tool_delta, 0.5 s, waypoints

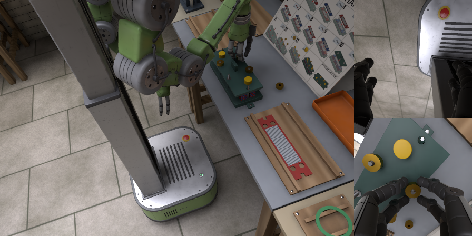R 133 714 830, 0 100 -1, 55 1 83, 14, tips 19 -15 147, 18 15 146, -18 14 147, -18 -15 147. L -251 1076 953, -27 96 5, 28 12 -95, 126, tips 18 74 147, 18 -74 147, -18 -74 147, -18 74 147. Base. Camera 1601, -12 78 61, 99 15 0

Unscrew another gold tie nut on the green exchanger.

R500500505500500560486t500511500i500491500m500491500r500510500 L500500500 B500500500
